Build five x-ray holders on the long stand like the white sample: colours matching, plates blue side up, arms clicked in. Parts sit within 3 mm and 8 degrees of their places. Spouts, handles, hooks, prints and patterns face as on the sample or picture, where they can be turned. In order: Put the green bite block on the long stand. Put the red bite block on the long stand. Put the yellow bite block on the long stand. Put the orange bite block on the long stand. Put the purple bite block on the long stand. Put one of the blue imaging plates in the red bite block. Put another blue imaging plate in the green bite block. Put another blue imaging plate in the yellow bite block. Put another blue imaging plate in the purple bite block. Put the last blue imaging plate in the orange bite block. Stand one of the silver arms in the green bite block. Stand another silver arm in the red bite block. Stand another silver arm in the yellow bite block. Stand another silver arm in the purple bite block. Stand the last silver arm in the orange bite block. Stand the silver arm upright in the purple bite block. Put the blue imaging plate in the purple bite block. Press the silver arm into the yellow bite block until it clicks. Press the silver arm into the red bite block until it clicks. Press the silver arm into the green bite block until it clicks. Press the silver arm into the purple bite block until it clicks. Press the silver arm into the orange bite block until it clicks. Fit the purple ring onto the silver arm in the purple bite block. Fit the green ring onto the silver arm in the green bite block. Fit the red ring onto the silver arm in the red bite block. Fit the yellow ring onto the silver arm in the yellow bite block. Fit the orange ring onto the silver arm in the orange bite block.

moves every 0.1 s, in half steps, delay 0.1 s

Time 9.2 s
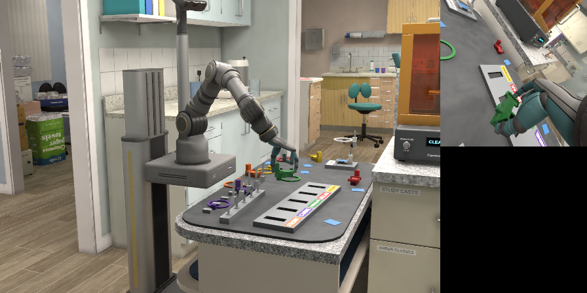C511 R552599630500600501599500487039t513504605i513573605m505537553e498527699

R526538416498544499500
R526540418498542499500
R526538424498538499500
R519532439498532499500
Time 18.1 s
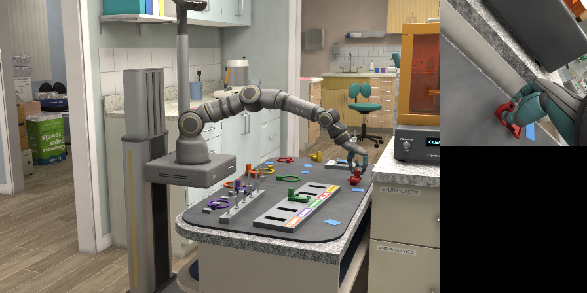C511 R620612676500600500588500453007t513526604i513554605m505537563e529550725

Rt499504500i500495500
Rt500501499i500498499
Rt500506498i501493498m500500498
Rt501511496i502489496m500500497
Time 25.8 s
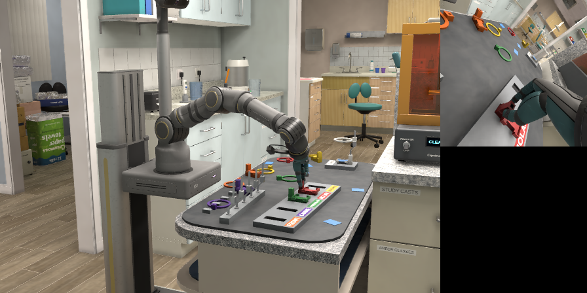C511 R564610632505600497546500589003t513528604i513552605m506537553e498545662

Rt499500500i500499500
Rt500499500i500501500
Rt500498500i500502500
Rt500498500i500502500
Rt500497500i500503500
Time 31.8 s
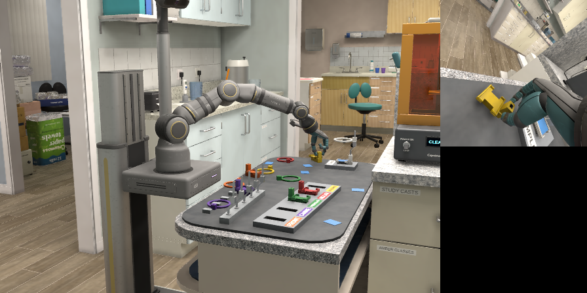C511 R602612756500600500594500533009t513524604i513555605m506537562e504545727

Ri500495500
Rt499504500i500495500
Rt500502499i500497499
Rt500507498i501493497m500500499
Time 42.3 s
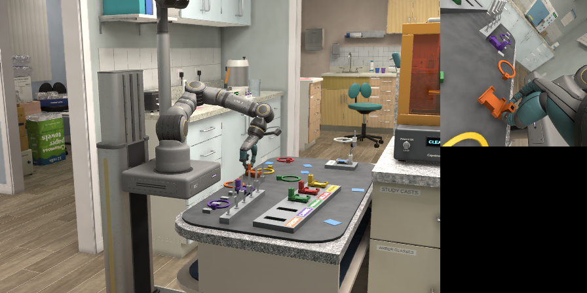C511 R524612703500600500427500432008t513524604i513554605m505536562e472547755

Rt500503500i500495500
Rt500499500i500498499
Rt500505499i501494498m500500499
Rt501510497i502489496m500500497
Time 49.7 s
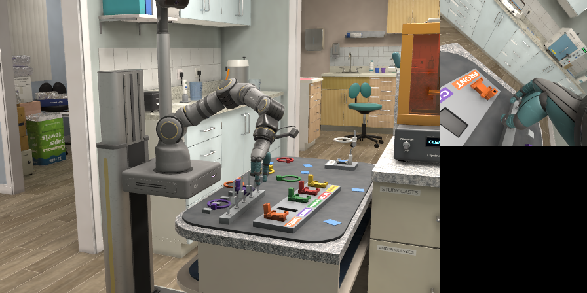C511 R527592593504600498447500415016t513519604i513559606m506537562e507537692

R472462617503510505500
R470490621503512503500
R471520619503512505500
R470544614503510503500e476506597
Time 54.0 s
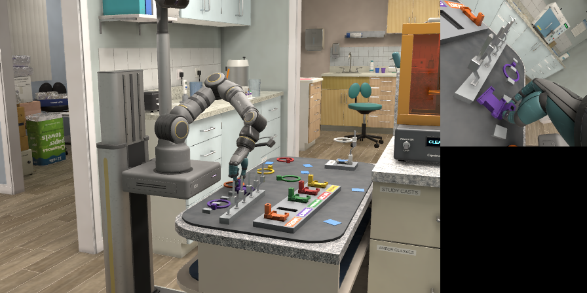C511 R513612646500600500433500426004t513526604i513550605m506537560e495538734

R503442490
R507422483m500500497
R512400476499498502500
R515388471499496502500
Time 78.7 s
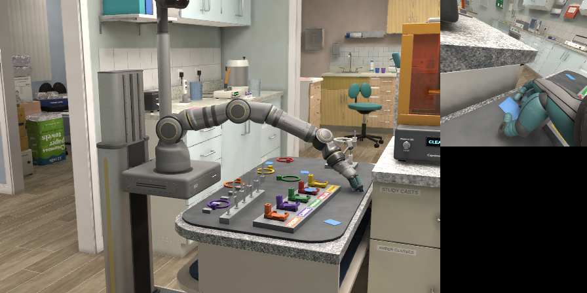C511 R615622651545589505512500401018t515517590i514559591m505537563e515557689

Rt499503499i500496499m500500497
Rt499503499
Rt499504499i500496499
Rm500500497
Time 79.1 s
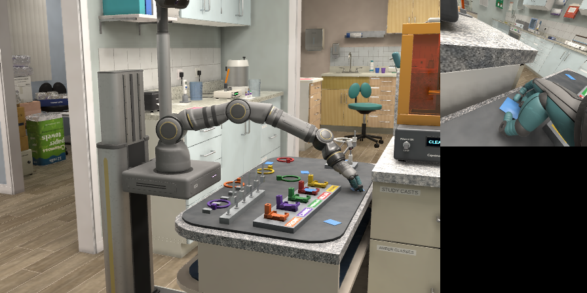C511 R615622651545589505512500401015t515519590i514557591m505537560e515557689

Ri501496499
Rm500500497
Rt499501500m500500497
Rt499500500i500498500m500500499
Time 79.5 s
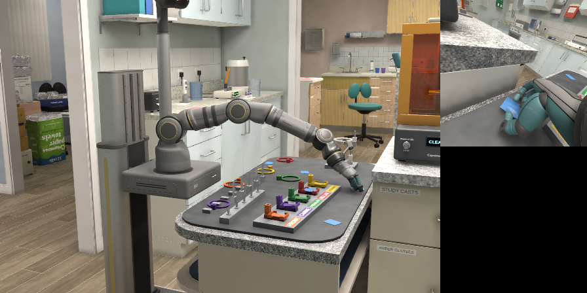C511 R615622651545589505512500401014t515520590i515557591m505537557e515557689

Rm500500501
R501500498t499499500
R501494498i500499500m500500503
R498486499
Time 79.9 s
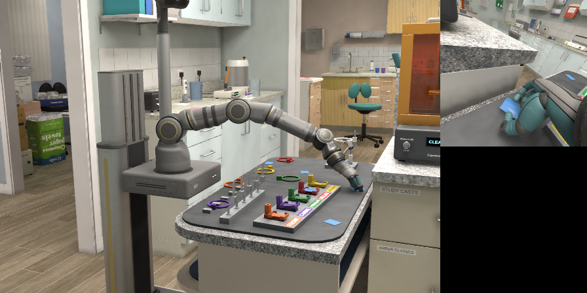C511 R615622651545589505512500401016t514519591i514557592m505537558e515558689

R498480499m500500502
R498478499m500500502
R501484498
hold
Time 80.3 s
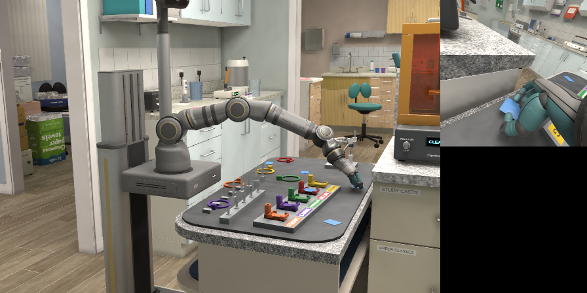C511 R615619651545589505512500401016t514518591i514557592m505537560e515556689

hold
Rm500500501
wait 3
R498498499
hold
hold
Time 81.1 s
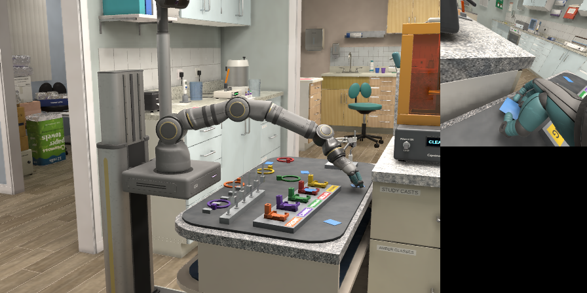C511 R615619651545589505512500401016t514518591i514557592m505537561e515556689

hold
B500496500
B500483500
B500467500
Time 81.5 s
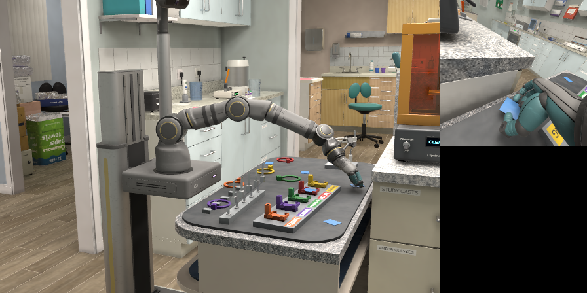C511 R615619650545589505512500401016t514518591i514557592m505537561e514555687

B500455499
B500452499
B500457500
B500469500
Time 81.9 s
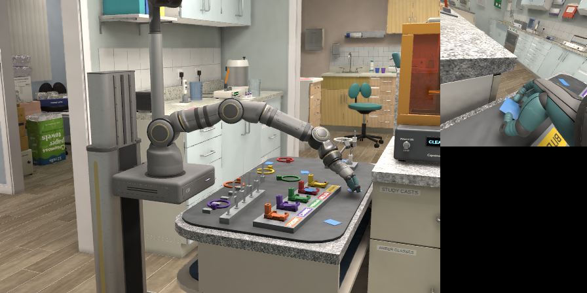C511 R607618632545589505511500401016t514518591i514557592m505537561e506555669

hold
hold
hold
hold
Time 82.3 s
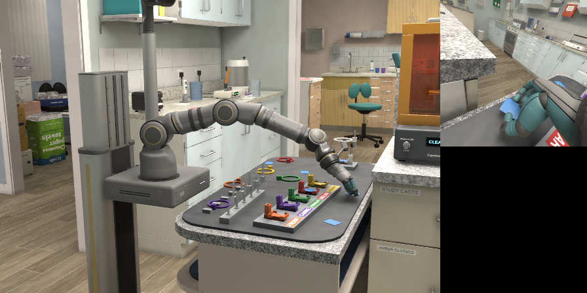C511 R605618628545589505512500401016t514518591i514557592m505537561e505555666

hold
hold
hold
R480492491499508502500
R457484482499516502500
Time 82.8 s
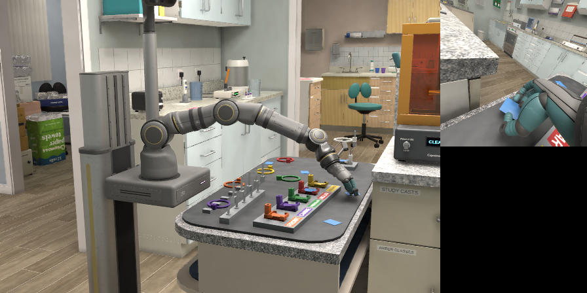C511 R605618628545589505511500401016t514518591i514557592m505537561e504555666

R431474472501528504500
R411468464500534506500
R398466457501540509500
R391468453501544509500
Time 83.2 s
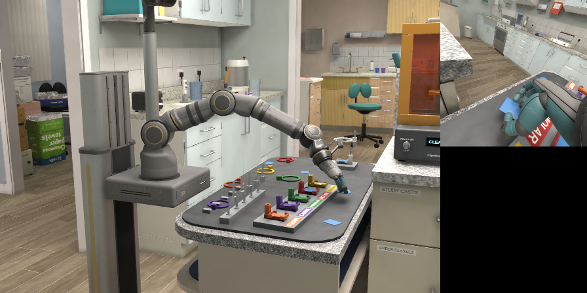C511 R592614622543590497494500400016t514518591i514557592m505537561e500543668

R389476452503544509500
R389486452503544511500
R393492454503544509500e476468503
R402498459503540509500
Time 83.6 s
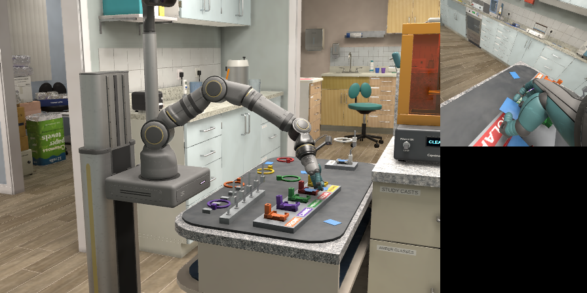C511 R572610614536593488468500405016t514518591i514557592m505537561e494534668

R430508470502530507500
R459520483
R484518491501508503500
hold
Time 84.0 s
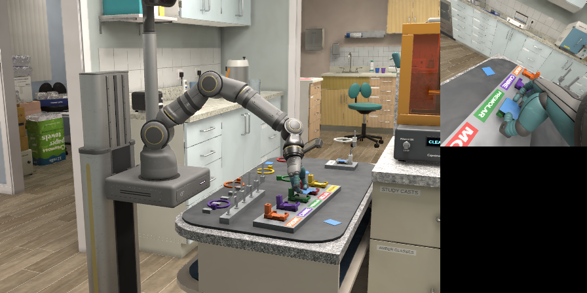C511 R561612609530594484453500412016t514518591i514557592m505537561e493533668

hold
hold
R499500497500496500500
R499500497500492500500
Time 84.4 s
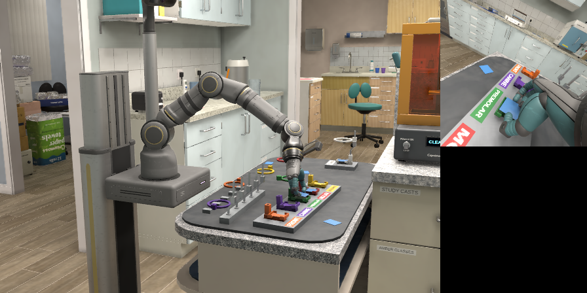C511 R560613608530594484452500412016t514518591i514557592m505537561e493533668

R499504497500492500500
R499510497500494500500
R501514498
R501514498
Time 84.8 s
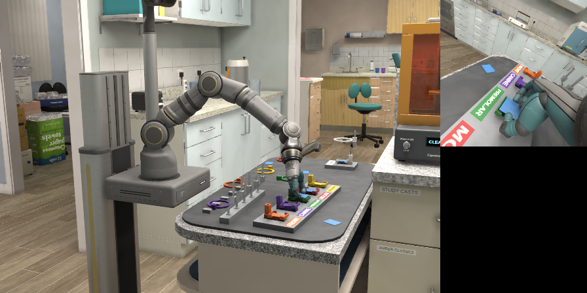C511 R560615608531594485456500410016t514518591i514557592m505537561e493533667

R500510500
hold
hold
hold
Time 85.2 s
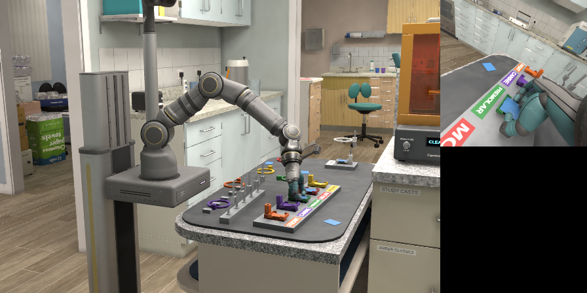C511 R560616608531594485456500410016t514518591i514557592m505537561e493533667

hold
Ri500499500
Rt500499500i500501500
Rt500498500i500502500
Rt500497500i500503500
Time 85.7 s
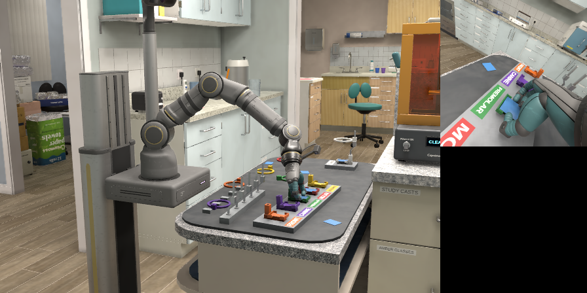C511 R560616608531594485456500410016t514518591i514557592m505537561e493533667

Rt500497500i500503500
Rt499495500i499507500
Ri499507500
Rt499498500m500500501
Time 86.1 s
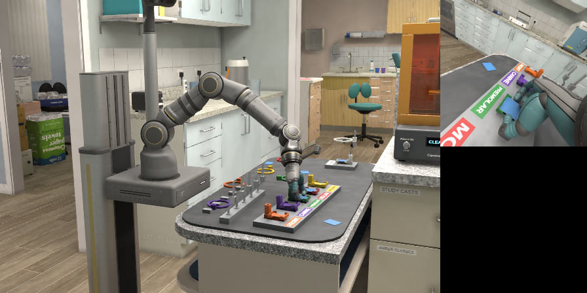C511 R560616608531594485456500410023t513514591i514562592m505537561e493533667

hold
R499496497
R500476500
R498456506500496500500
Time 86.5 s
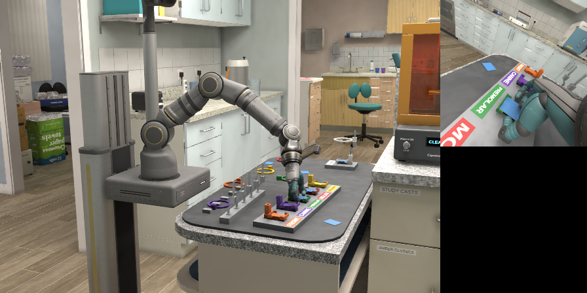C511 R560616608531594485456500410026t513513591i513566592m505537562e493533667

R496444539499486497500
R492448577499474497500
R490464610499466497500
R490482625501460498500
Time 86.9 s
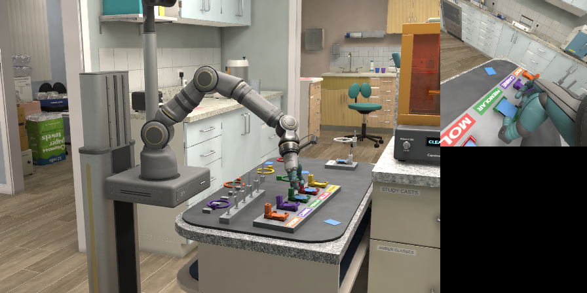C511 R560606617533593488466500406026t513513591i513566592m505537562e485524672

R489496629501460498500
R488502630501458498500e452468539
R488504630499458497500
R488506630501458498500
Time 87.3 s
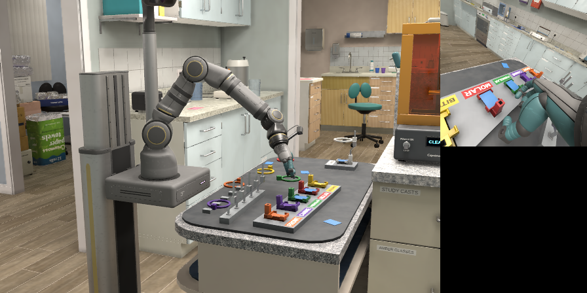C511 R558605638537593495487500401026t513513591i513566592m505537562e478519677

R489506629501458498500
R489506629501458498500
R489506629501458496500
R489506629503458497500
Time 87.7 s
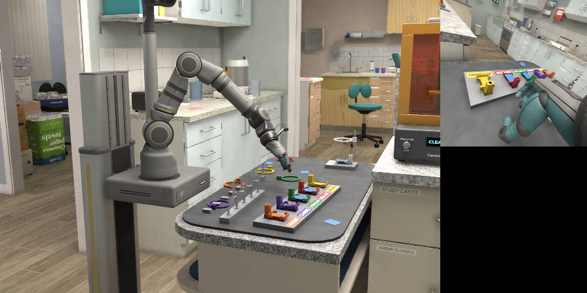C511 R556606665538592506517499402026t513513591i513566592m505537562e470515683

R491506629503458497500
R491506629503458499500
R491508629501458498500
R491508629503458497500
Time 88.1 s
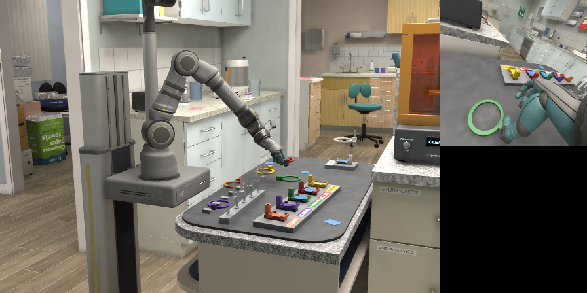C511 R554608689537592517542500409026t513513591i513566592m505537562e467514686

R491510629503458497500
R491512627503458497500
R491514627503458499500e508512534
R491516627503458499500
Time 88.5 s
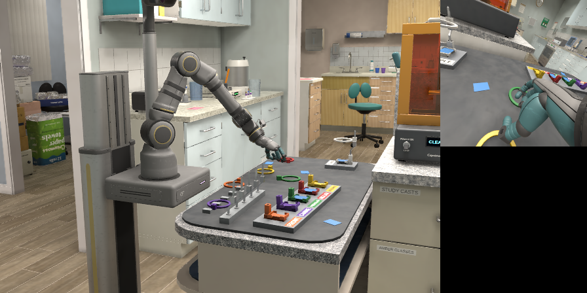C511 R552610713533591527565499424026t513513591i513566592m505537562e468516691

R491516627503458497500
R489518627505458497500
R490518625505458497500
R492516617504462499500
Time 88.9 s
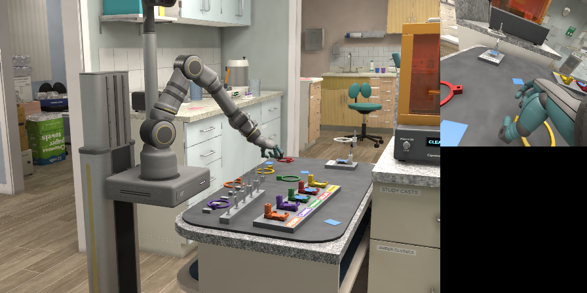C511 R550613737525590536582499443026t513513591i513566592m505537562e471519698

R495512595503468499500
R495508568503478499500
R497504537503486499500
hold
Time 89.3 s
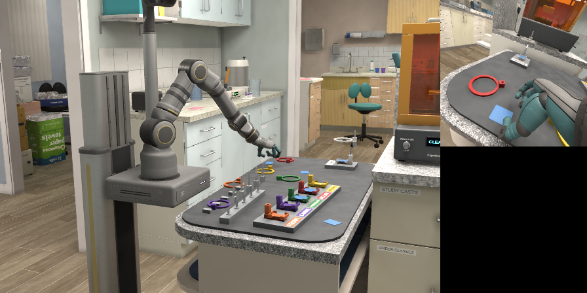C511 R549616754519589541591499459026t513513591i513566592m505537562e474523702

hold
hold
hold
hold
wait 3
